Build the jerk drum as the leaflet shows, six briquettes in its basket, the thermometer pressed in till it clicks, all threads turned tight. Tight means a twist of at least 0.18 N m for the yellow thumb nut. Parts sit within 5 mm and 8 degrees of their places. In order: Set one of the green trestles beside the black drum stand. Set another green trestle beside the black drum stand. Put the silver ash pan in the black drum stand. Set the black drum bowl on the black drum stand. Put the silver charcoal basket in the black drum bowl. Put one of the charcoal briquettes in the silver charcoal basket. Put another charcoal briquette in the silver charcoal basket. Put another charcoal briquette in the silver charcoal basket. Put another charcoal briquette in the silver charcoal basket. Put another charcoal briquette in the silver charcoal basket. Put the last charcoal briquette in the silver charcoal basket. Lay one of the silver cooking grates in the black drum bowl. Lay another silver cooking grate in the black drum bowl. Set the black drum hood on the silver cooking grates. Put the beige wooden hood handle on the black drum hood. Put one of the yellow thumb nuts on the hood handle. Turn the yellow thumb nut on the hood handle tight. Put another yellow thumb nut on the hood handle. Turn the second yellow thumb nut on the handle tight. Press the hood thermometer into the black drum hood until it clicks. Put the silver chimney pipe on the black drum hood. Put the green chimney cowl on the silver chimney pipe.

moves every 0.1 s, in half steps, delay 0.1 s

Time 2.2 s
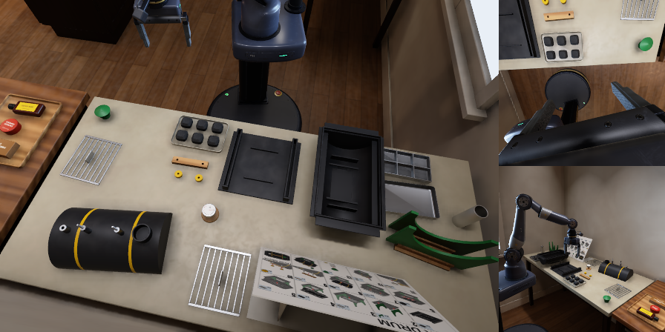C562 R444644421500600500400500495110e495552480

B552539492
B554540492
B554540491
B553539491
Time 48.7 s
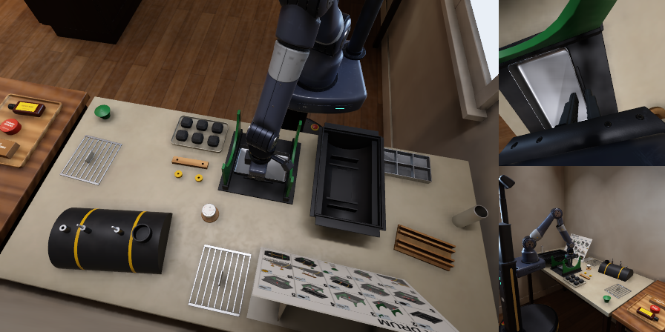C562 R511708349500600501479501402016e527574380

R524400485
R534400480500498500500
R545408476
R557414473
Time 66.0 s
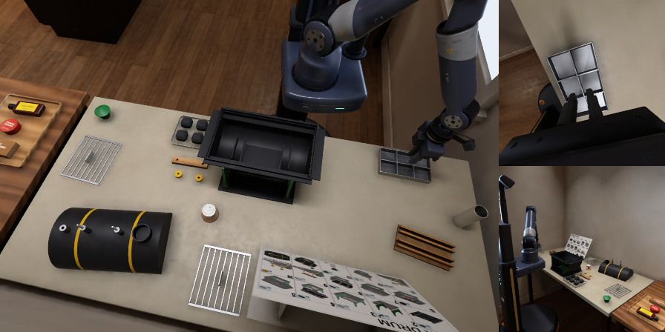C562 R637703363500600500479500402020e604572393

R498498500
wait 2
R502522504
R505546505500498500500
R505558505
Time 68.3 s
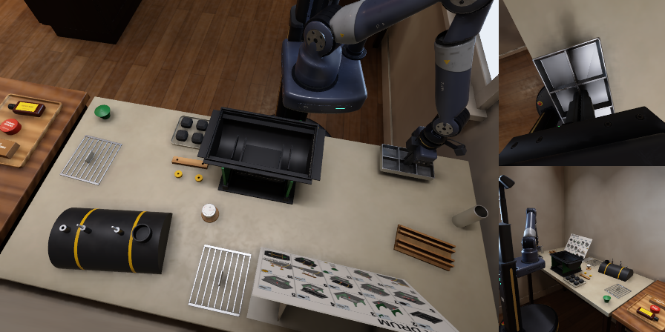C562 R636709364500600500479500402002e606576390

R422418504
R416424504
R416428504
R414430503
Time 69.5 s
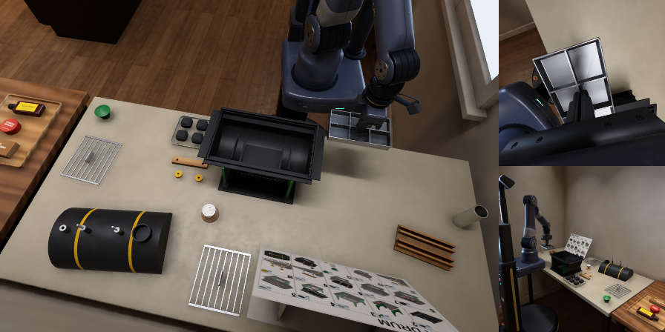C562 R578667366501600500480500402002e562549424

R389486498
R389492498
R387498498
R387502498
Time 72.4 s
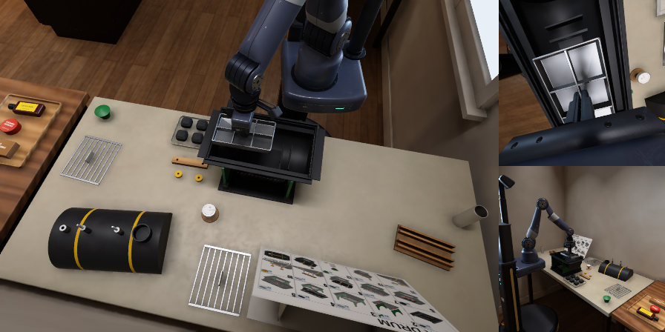C562 R499673365500600500481500402002e537555410

R538524495
R553536491500502500500
R559542491
R545542492498502500500
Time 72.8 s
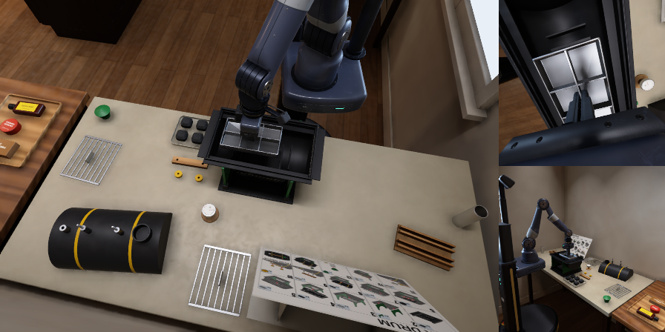C562 R506679363500600500480500402002e538555407

R526538497
R512534499
R506532499
R502532502
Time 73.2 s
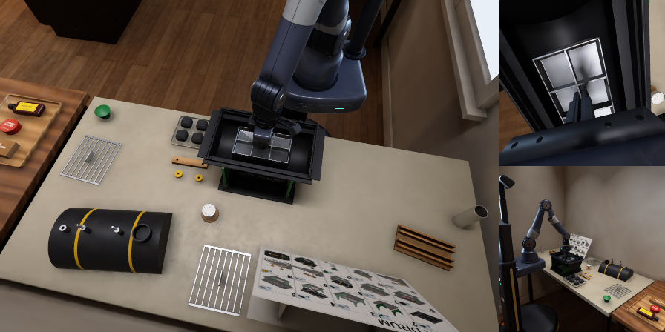C562 R513688362500600500480500402002e537558401

R500532502
R500526502
R500514500
R500506502
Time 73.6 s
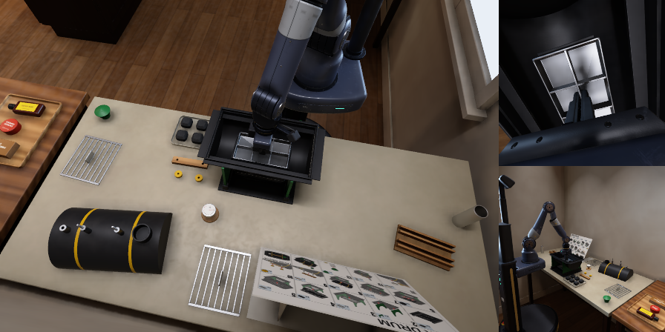C562 R513695362500600500480500402002e534561396

hold
hold
R500498500
R500500500500500500513
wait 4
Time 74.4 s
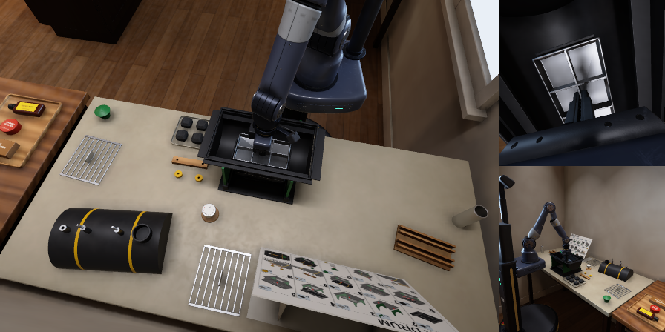C562 R513696362500600500480500402002e533562395

hold
hold
hold
R500494502
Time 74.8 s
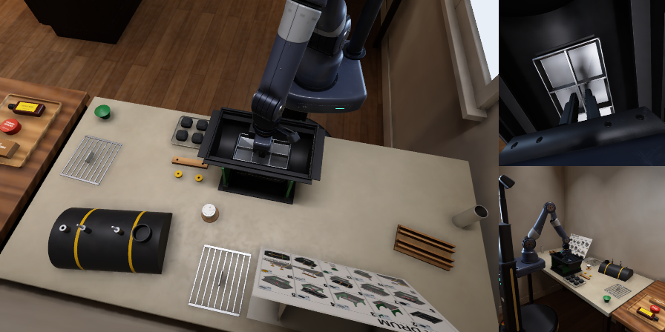C562 R513696362500600500480500402015e533562395

R500472502
R500446500
R500420500
R498406502500504500500
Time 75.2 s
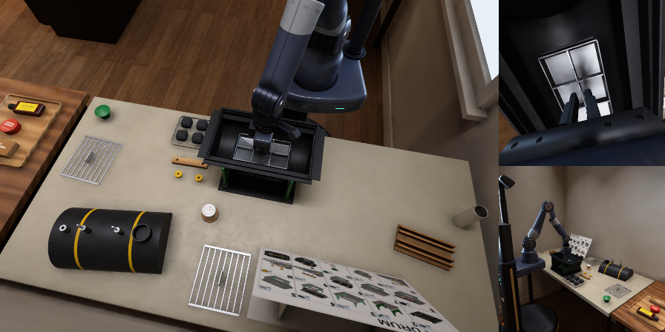C562 R513690362500600500480500402015e536559399

R487414506500518500500
R473432511500530500533
R458442517500536498500
R446446521500538498500
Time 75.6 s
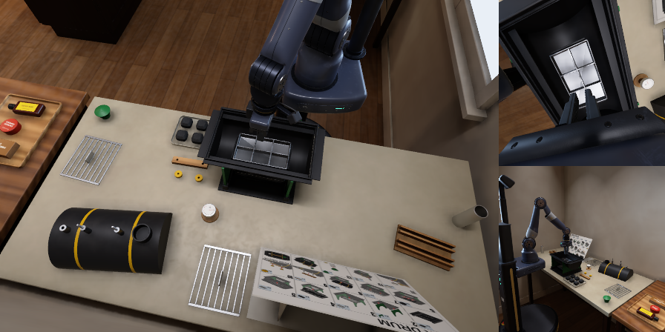C562 R510672363499600499468499405017e543552413

R435454526502536500500
R427464529502536500500
R423476530500538500500
R421488532500538502500
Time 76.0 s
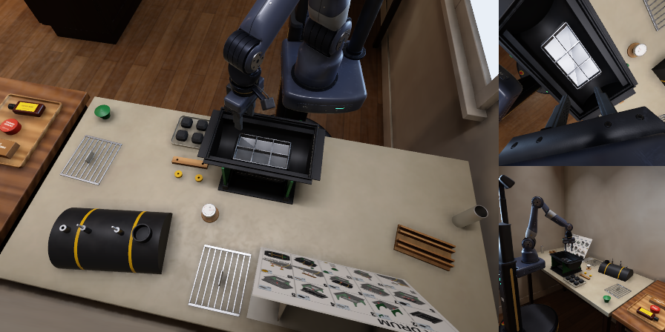C562 R497661369500600500443500418048e542551418

R419502532502536502500
R417512532502536500500
R419522532500536500500
R423530532500536502500
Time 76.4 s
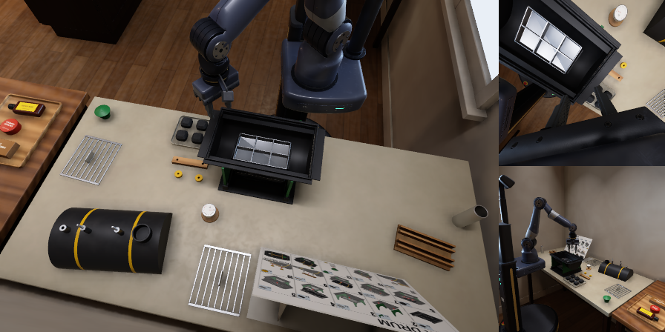C562 R479661376500600500422500438048e534554417

R427536529500536502500
R427544527500538500500
R433550526500538500500
R439556526500538502500
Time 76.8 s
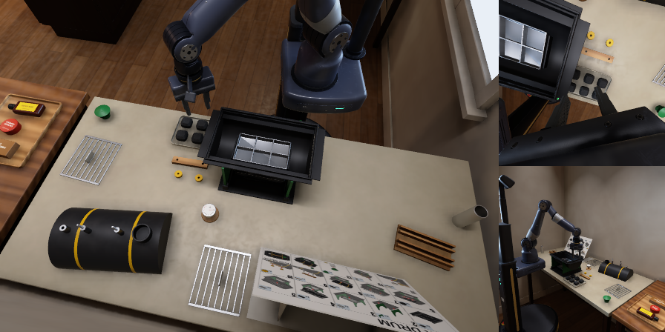C562 R460671383501600500406501466048e517561414

R446560523500536502500
R454564518500536502500
R458566517500538502500
R464566515500536500500
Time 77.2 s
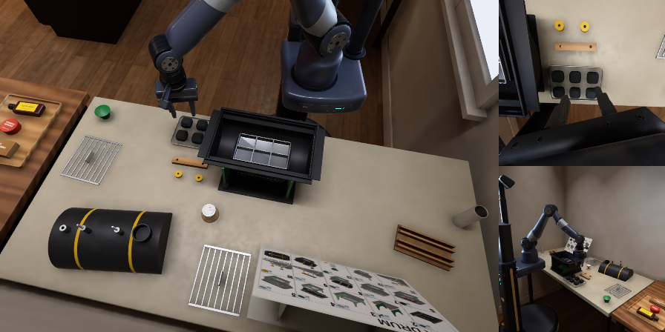C562 R450683387500600500401500490048e507568413

R471562512500532500500
R479554509500528502500
R491532505500520502500
R498514502500510500500
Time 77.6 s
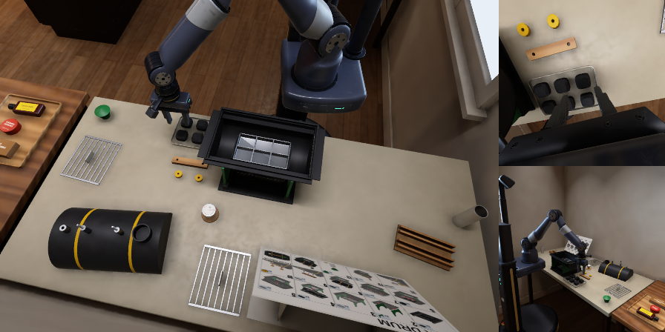C562 R443697390500600500401500515048e497577412

R502504502500504500500
hold
R502498500
hold
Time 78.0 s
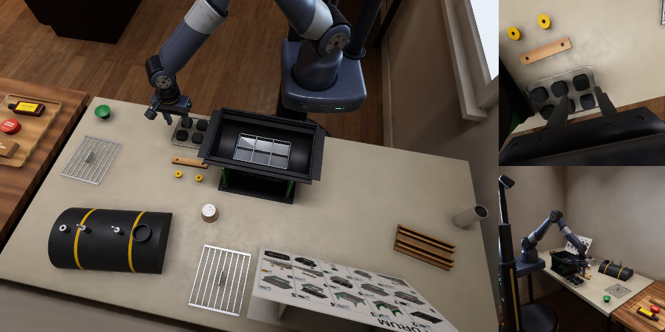C562 R442699390500600500402500520048e496578411

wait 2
R500516498
R500534496
R500544496
R502544498500498500500
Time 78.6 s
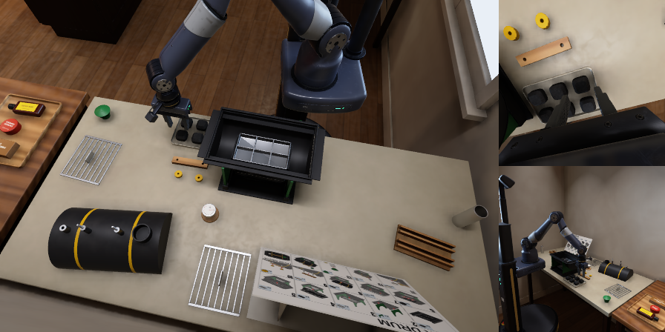C562 R442702390500600500402500520048e494580411

R502544500
R500538500
R500524500
R502512500
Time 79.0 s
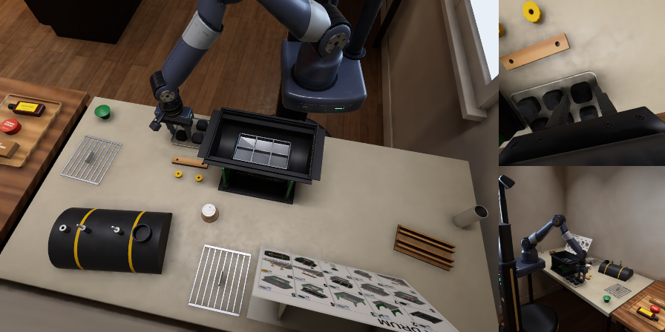C562 R442712389500600500402500519048e490586409

hold
hold
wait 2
R502498500500500500460
R500498500500500500460
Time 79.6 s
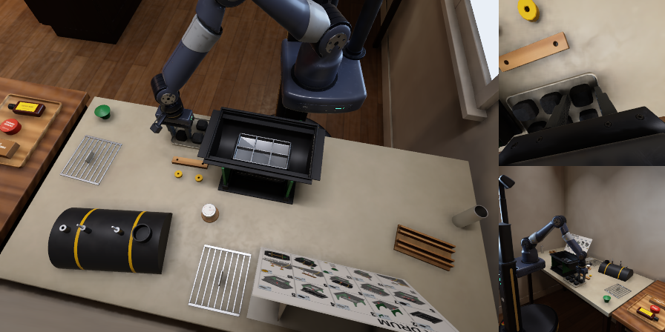C562 R442714389500600500402500519048e489587408

R500498502500500500460
R502500502500500500462
R502496500
R502474500
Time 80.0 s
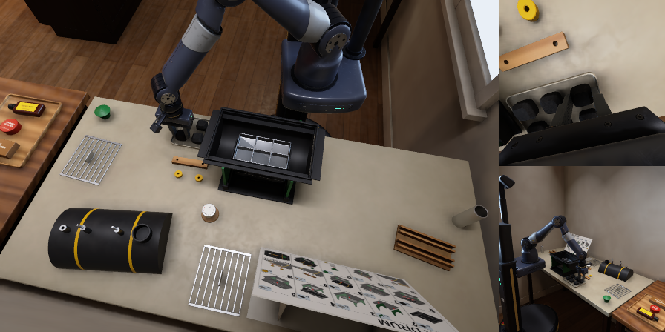C562 R442713389500600500402500519037e489587409

R504448500
R512422497
R519404492
R530400484
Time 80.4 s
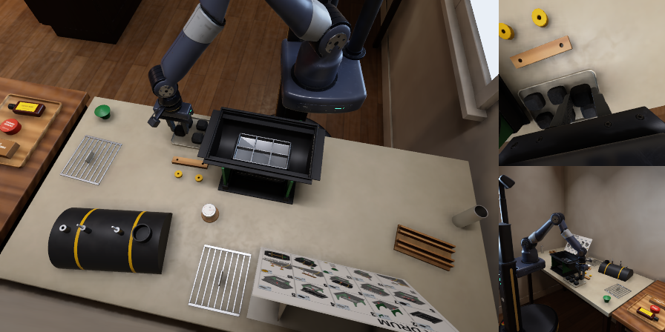C562 R443703389500600500402500519037e494581410

R539402477500500500500
R547408472
R552414467
R562422462
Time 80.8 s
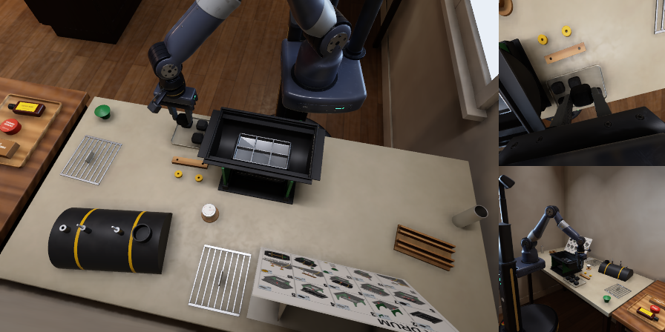C562 R451682384500600500402500519037e508567412

R570434461
R580446460
R586458459
R594472458
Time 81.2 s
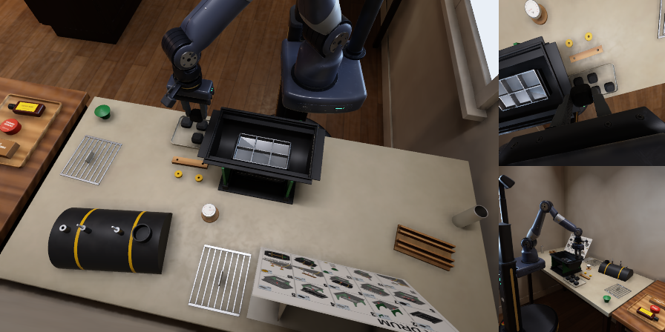C562 R466667376500600500402500519037e523559413

R596486460
R598496462
R598504462
R596512464
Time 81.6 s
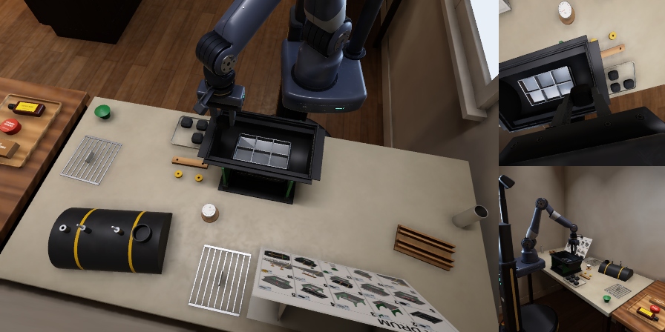C562 R487663367500600500402500519037e536554413

R599518466
R599522466
R595528468
R593536468
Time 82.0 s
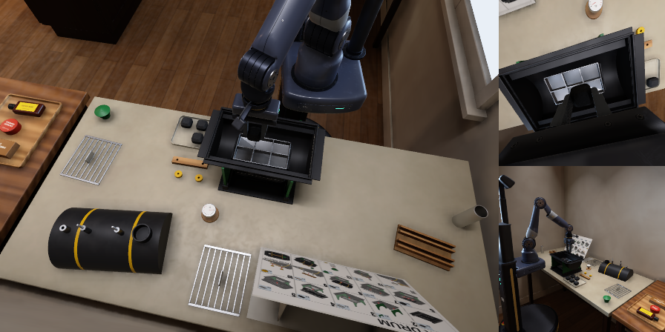C562 R508667359500600500402499519037e543553412

R583544474
R550554484
R517558494
R500540500
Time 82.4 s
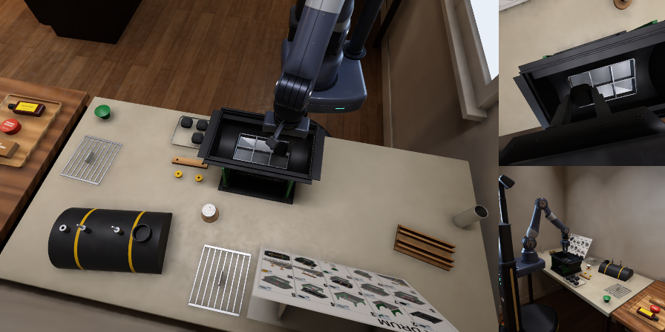C562 R526677353500600500402500519037e546554405

R498518502
hold
R500500500
hold
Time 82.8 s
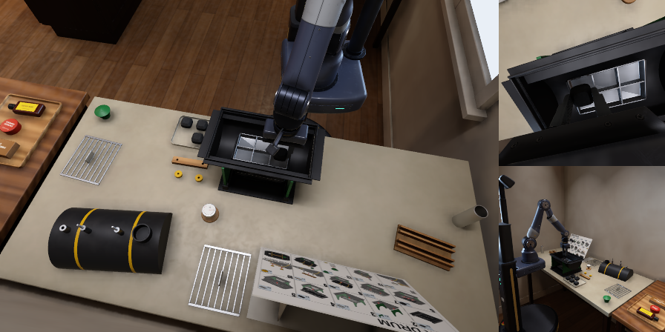C562 R526682353500600500402500519037e544556400

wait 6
R500516502500502500500
R500532504500504500500
R500536502
R498532502
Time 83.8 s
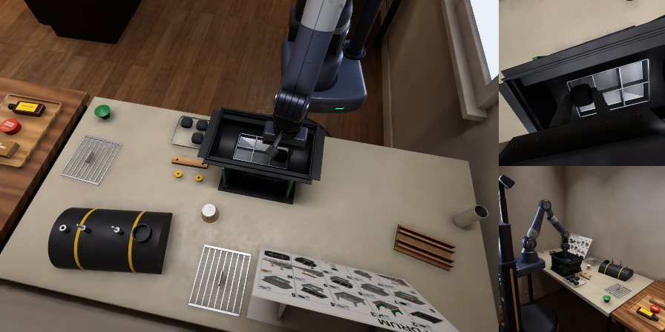C562 R526686353500600500402500521037e543558398

R500524502
R500514502
R500506500
hold
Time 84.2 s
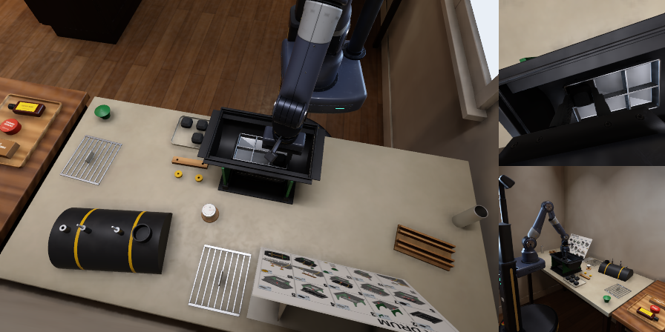C562 R526692353500600500402500521037e541560393

hold
hold
R500500502500500502510
R500500502500500502507
hold
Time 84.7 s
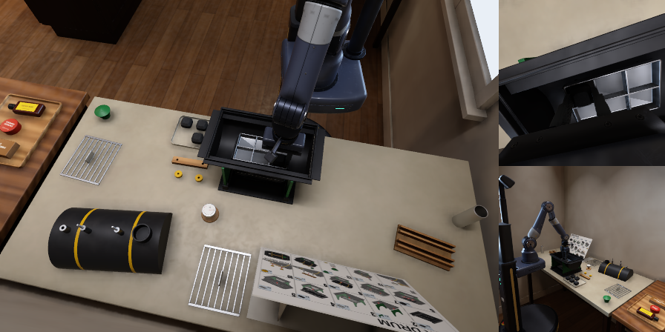C562 R526692353500600500402499521039e542560393

hold
R500484500
R500460500
R493434505
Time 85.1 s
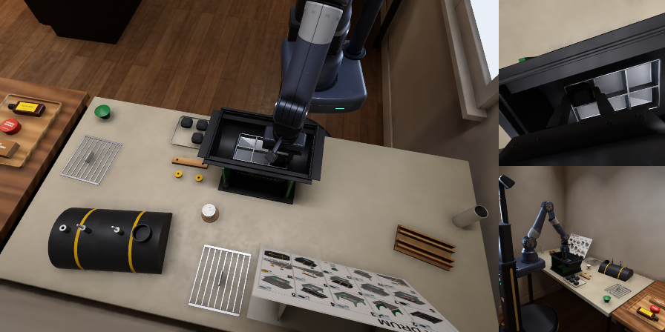C562 R526691353499600500402499521044e542560394

R482416514
R461418527500500498505
R436436540
R418454551500500500500
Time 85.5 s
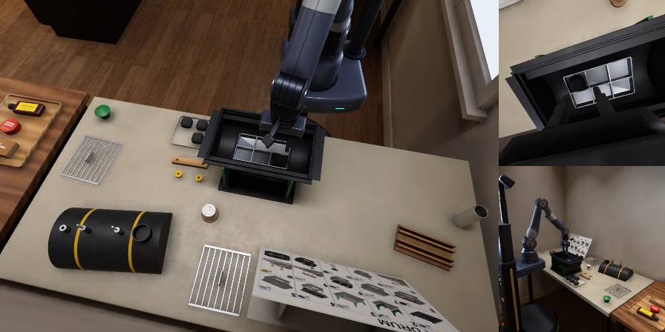C562 R521675356500600500402500521048e546553408

R412466555
R410472557
R410478555
R408486556
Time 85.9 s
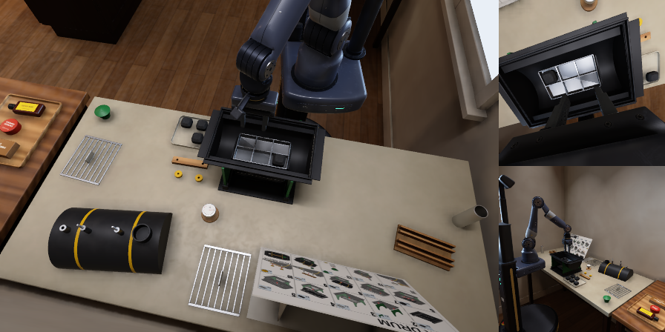C562 R503666368500600499402500521049e543551417

R406496558
R404506558
R404516556
R406528554
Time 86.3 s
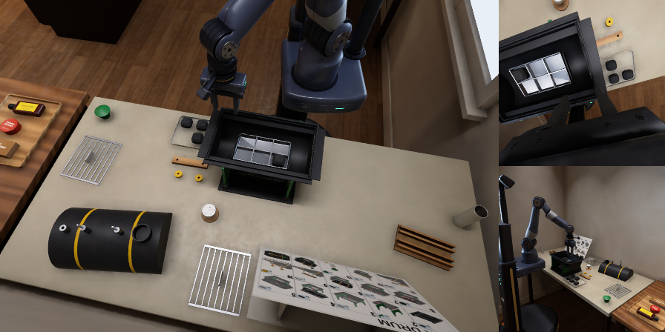C562 R483664380500600499402500521049e536553419

R412540551
R414550551500498502500
R419556548
R427566545
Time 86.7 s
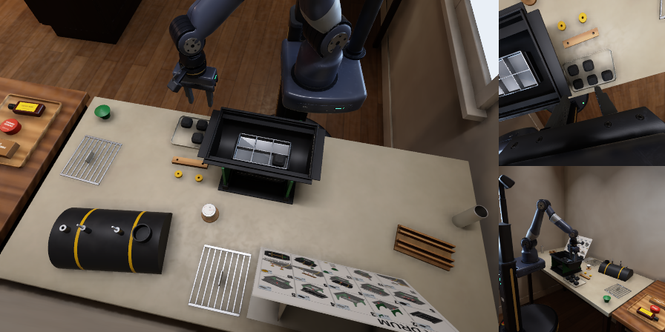C562 R463672392500600499402500520049e521558419

R434576540
R446580535
R459582527
R476566517500498500500
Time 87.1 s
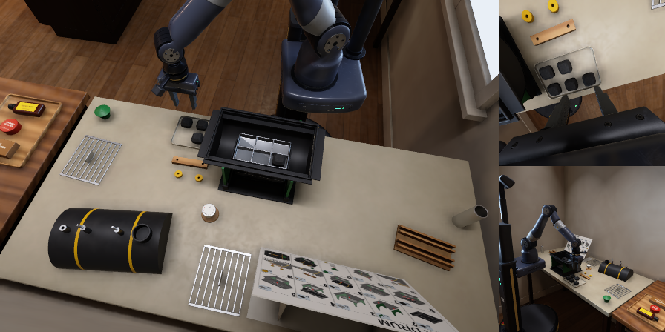C562 R448688401500600499402500520049e504568419

R491542509
R498518502
hold
R502500500
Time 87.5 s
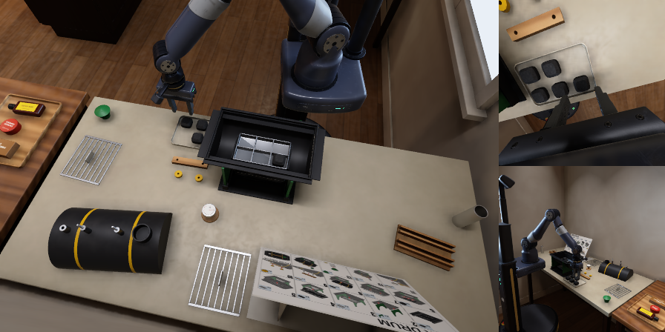C562 R445698404500600499402501519049e497575419

hold
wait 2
R502516500
R502534500502500500500
R502544502
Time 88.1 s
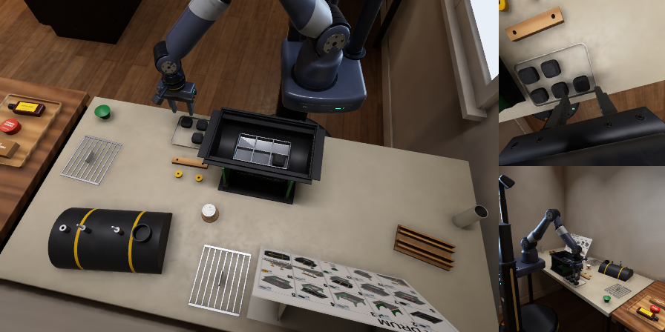C562 R445700404500600499402500519049e496576419

R502546502
R502542502500502502500
R502536500
R502524500
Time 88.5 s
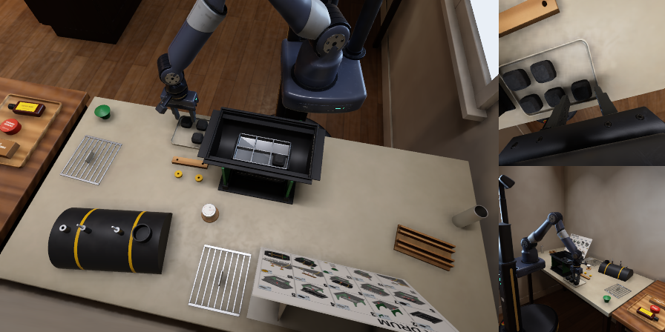C562 R445710404500600500402500519049e491581417

R500512500
hold
hold
hold
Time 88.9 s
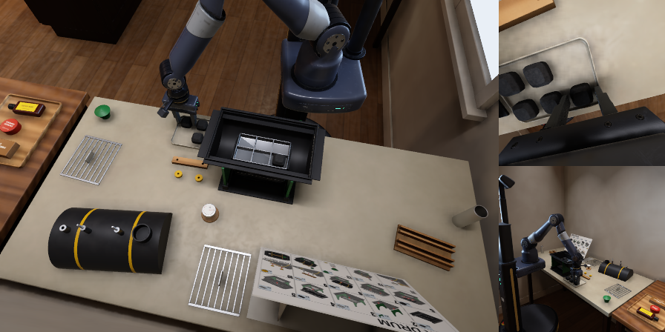C562 R445713404500600501402500520049e489584416

hold
R502498500500500500460
R502498500500500500460
R502500500500500500460
R500500500500500500490
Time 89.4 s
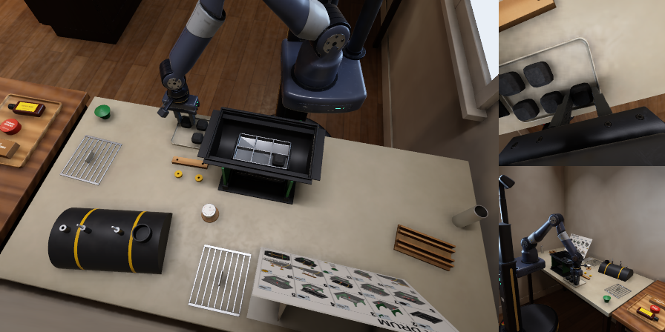C562 R445713404500600501402500520038e489584416

R500496500500500500490
R502474498500500500490
R505446495
R514422484
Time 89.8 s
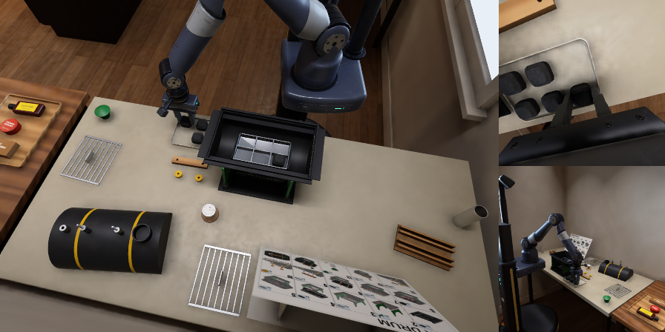C562 R445711404500600501402500520037e490582417

R523408473
R530406464
R536404461
R543410458
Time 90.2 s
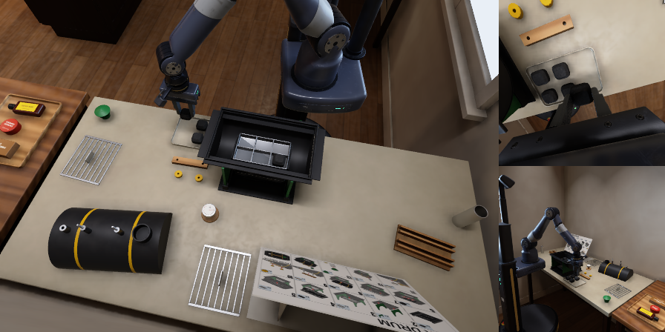C562 R449692398499600501402499520037e502570416

R549414458
R555422455
R565428454
R572440451
